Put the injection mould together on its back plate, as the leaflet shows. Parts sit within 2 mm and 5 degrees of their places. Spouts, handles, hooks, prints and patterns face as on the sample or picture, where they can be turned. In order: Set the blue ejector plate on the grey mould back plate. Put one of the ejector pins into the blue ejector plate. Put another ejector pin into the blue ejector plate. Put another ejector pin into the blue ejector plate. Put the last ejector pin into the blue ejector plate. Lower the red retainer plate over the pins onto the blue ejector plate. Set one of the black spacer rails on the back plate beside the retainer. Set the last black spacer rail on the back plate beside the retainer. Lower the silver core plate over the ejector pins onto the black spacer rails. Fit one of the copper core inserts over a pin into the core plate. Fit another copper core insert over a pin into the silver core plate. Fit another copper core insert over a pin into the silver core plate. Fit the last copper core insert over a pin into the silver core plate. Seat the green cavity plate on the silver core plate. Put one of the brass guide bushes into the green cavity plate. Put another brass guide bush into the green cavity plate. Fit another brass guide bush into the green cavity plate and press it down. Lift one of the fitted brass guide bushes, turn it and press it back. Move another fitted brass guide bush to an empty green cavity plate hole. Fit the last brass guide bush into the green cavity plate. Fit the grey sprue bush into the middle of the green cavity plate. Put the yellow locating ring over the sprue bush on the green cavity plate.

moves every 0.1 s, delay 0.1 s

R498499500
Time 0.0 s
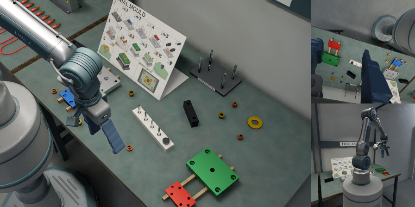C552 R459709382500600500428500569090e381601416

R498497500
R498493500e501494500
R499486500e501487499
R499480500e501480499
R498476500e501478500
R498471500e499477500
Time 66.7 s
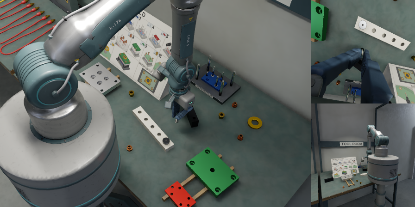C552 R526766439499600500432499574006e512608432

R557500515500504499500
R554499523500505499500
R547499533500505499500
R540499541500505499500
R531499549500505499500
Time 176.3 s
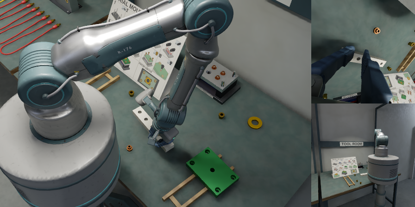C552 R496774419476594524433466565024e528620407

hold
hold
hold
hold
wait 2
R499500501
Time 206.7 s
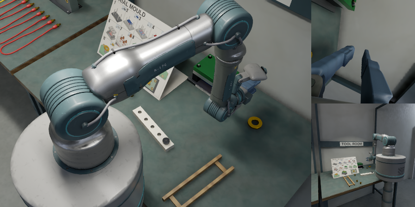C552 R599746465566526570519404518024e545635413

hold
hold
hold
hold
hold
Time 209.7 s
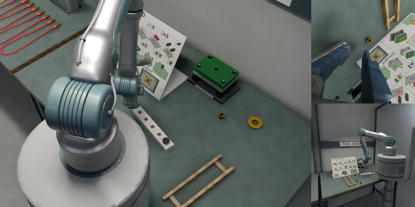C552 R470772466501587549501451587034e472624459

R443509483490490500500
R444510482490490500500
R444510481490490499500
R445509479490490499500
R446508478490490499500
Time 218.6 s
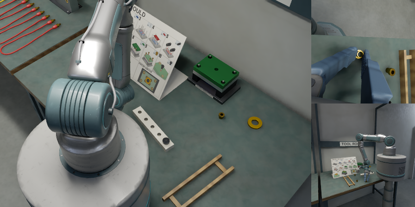C552 R437788434449586495456479587017e473642463

R501476499
R504469499500500499500
R513470502502500496500
R523477504504499493500
R536487507506498490500
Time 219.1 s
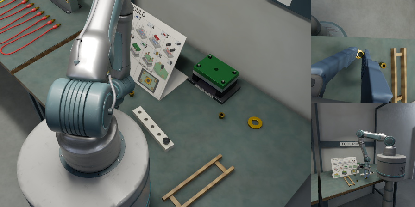C552 R442776435454589498455478587017e475627460

R546495509508498487500
R553500511510498484500
R555502512511498482500
R556503512511497482500
R556503513511497482500
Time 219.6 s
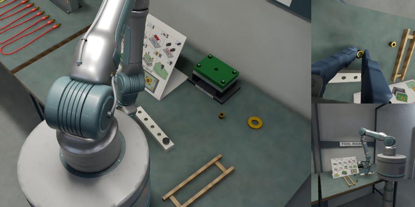C552 R467776441477596512446477581017e488621455

R557503514512498483500
R557502514512498483500
R557502513513498483500
R557502513513497483500
R557502513513497483500
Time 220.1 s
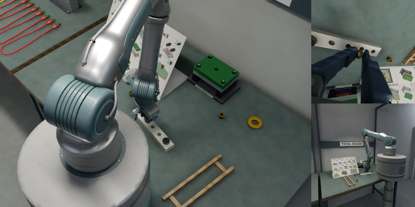C552 R495778449502595532436477573017e505625449

R557501514514498484500
R556500514514498484500
R556500514514498484500
R555500513514497485500
R554501513515497486500
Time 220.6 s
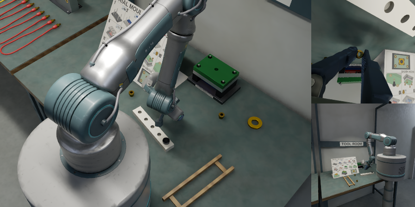C552 R523778456523581553426479564017e523634440

R549501512514498487500
R541503510512499489500
R528506507508499492500
R517509504505499495500
R507510502
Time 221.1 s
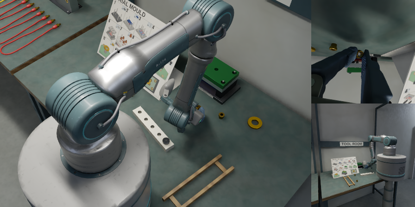C552 R542781461533566567421480558017e535646431

R502509500501500499500
R499507500
R499504500
R499501500
R499500499
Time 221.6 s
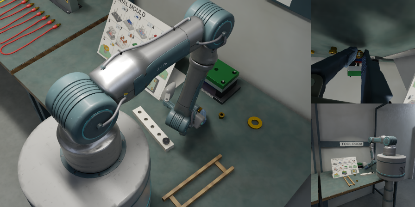C552 R543785461534565568421480558017e535650431

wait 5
R498499500
hold
hold
R499498499
hold
hold
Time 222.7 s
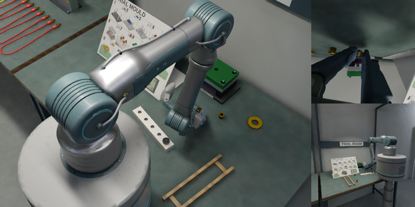C552 R542785462534565568421480558017e535650431

R499501500
R499503500
R499505499
R500505499
R500504499
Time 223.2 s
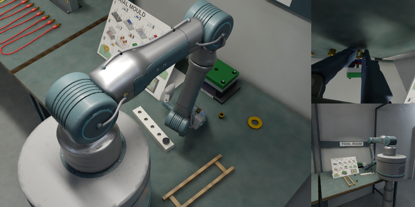C552 R542787461534565568421480558017e535652431

R499502500501500500510
R499501499500500500505
hold
hold
R499499500500500500505
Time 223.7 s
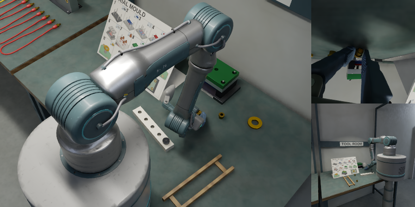C552 R542788462534565568421480558022e535653431

R498498500
R497497501501500500509
hold
R498498500
hold
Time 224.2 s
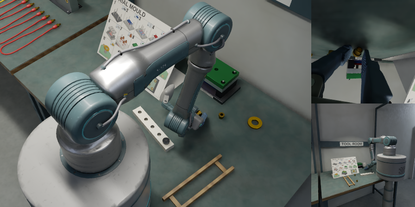C552 R541787462534565568421480558031e535653432

hold
hold
R500495500
R500492500
R500486500499500500500
R500483500497500499504
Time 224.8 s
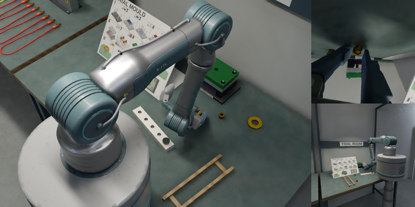C552 R541786462534565568421480558031e534650432

R501485500493500499500
R502490500489499500500
R503496501484499501500
R503500501481500501500
R502502501480501502500
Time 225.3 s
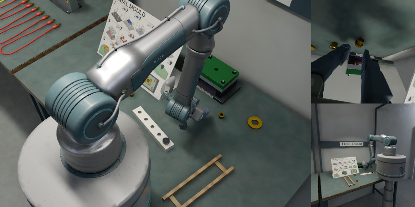C552 R543781463533578553421493560035e528637436

R502502500480502504500
R502502500481504507500
R501501500482505509500
R501501500484506512500
R501501500486507514500
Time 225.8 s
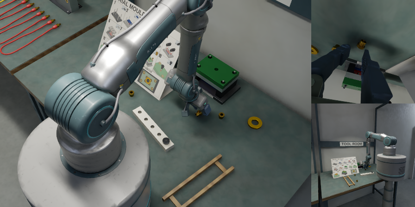C552 R544783463527593526424504565035e521628440

R501501500489508516500
R500500502493509516500
R500499501495508516500
R500500500497507514500
R500499500498505511500
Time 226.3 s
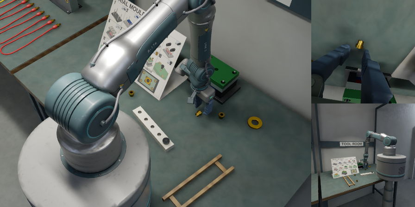C552 R545784464502600509435494576035e524628437

R499499500499503507500
hold
hold
hold
R500503499501500500500
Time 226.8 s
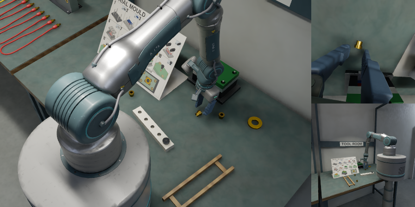C552 R545784464496600508438491578035e526629436

R500507499501500501500
R500512498
R500514498
R499515498
R500511499
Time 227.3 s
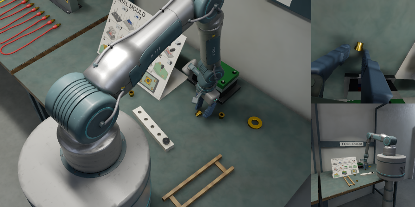C552 R545789464494600508438490578035e528635436

R500506498
hold
R500499499500500500465
hold
hold
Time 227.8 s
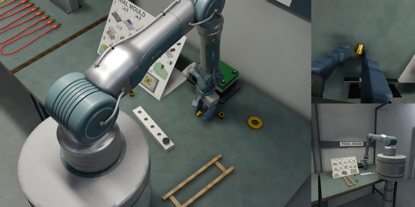C552 R545791464494600508438490578033e528637436

R499499499
hold
hold
R499494499
R499487499
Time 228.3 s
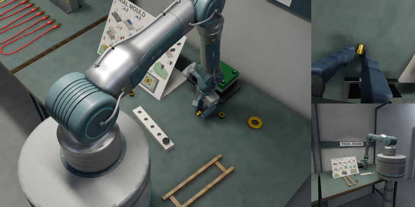C552 R545791464494600508438490578022e528636436

R500476499
R500469500500500499500
R503466503501499496500
R506469506502499493500
R511475510504498489500
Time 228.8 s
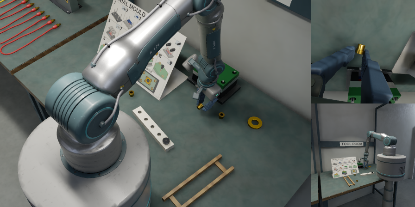C552 R547777465500600510437492577022e525623435

R516480513506497486500
R518482516508497484500
R519483518509497483500
R519483517510497483500
R520483517511497483500
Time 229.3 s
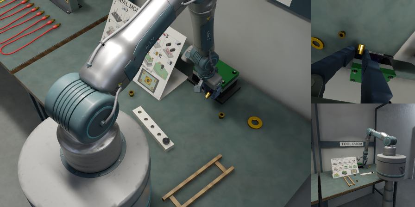C552 R557768475527593525431500572022e520617436

R520482518511498484500
R519482519512498484500
R519481519512498484500
R518481518513498484500
R519481518514498485500
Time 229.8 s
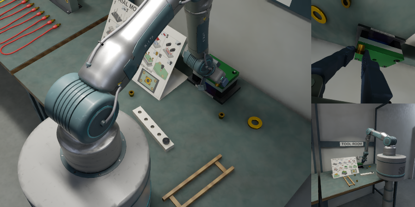C552 R566760484547577543429504570022e519618437

R518481518514498486500
R518481517514498486500
R517482517515498486500
R517482517516498487500
R516483517515498487500
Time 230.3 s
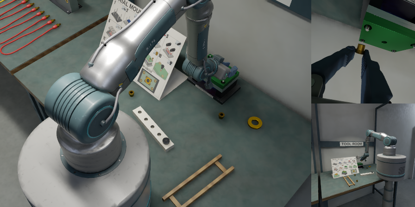C552 R575751493560551561427503569022e522625438

R515483515515498488500
R513485514515498488500
R511491511513498490500
R508499509510499492500
R505508505507499495500
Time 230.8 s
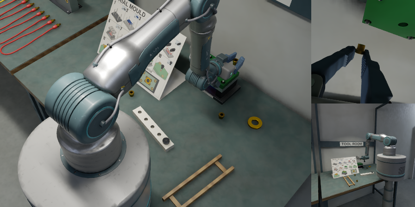C552 R582747501565523572426500567022e525637439

R501515502
R500519500502500499500
R499518499
R499513499
R499507499
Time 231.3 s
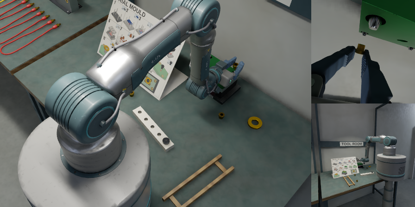C552 R582755501565521573426500567022e526649440

hold
hold
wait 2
R500500499
R500501500501499500500
R501503500501498499500
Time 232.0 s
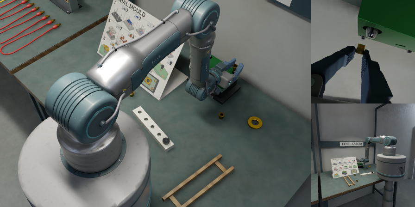C552 R582756501565521573425499567022e527650439

R501504499502498499500
R500505498
R500504499
R500505500
R499506499
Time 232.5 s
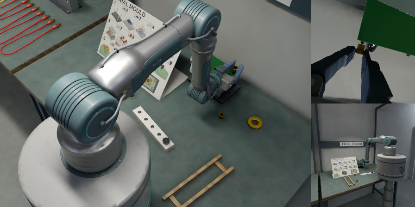C552 R583759501564519575424499565022e528654439

R499506498
R499504499
R500503499
hold
hold
